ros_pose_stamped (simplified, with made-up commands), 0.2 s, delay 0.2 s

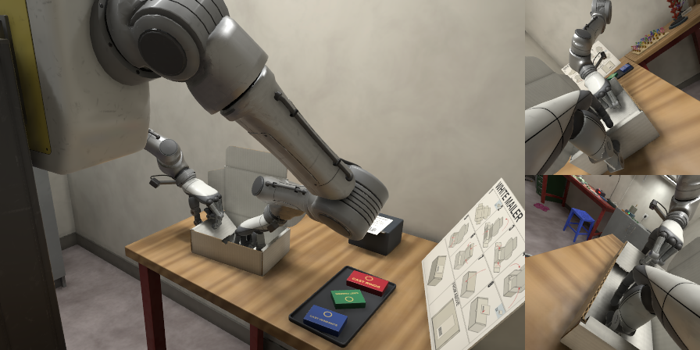R 486 -75 2, -1 2 -100, -3 100 2, 5, tips 17 35 119, 19 62 120, 7 48 69, -11 46 62. L 501 73 53, 1 -21 -98, -2 98 -21, 13, tips 16 -29 121, 18 -71 122, 7 -47 77, -11 -44 68. Base. Camera -362 -635 618, 80 49 -34, 53 -85 1
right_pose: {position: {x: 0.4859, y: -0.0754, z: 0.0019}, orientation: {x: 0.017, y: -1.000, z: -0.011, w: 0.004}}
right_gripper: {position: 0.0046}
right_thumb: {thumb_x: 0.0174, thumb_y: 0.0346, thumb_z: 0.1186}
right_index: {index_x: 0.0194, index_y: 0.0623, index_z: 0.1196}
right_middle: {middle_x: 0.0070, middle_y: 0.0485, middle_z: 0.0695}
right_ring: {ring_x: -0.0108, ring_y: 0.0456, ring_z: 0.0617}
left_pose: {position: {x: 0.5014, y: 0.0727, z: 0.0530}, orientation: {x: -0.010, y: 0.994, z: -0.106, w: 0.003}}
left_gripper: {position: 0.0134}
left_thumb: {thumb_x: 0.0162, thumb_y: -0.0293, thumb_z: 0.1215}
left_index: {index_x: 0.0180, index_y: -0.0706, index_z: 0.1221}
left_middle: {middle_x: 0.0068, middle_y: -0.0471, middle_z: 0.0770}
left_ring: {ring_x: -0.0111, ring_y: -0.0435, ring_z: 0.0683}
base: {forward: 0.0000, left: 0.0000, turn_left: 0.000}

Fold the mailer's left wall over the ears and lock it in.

right_pose: {position: {x: 0.4846, y: -0.0762, z: -0.0111}, orientation: {x: 0.017, y: -1.000, z: -0.017, w: 0.005}}
right_gripper: {position: 0.0044}
right_thumb: {thumb_x: 0.0164, thumb_y: 0.0366, thumb_z: 0.1206}
right_index: {index_x: 0.0184, index_y: 0.0643, index_z: 0.1216}
right_middle: {middle_x: 0.0070, middle_y: 0.0485, middle_z: 0.0685}
right_ring: {ring_x: -0.0108, ring_y: 0.0466, ring_z: 0.0606}
left_pose: {position: {x: 0.5022, y: 0.0753, z: 0.0457}, orientation: {x: -0.010, y: 0.999, z: 0.052, w: -0.003}}
left_gripper: {position: 0.0006}
left_thumb: {thumb_x: 0.0166, thumb_y: -0.0362, thumb_z: 0.1204}
left_index: {index_x: 0.0190, index_y: -0.0665, index_z: 0.1214}
left_middle: {middle_x: 0.0068, middle_y: -0.0472, middle_z: 0.0769}
left_ring: {ring_x: -0.0110, ring_y: -0.0445, ring_z: 0.0672}
base: {forward: -0.0001, left: -0.0002, turn_left: 0.000}
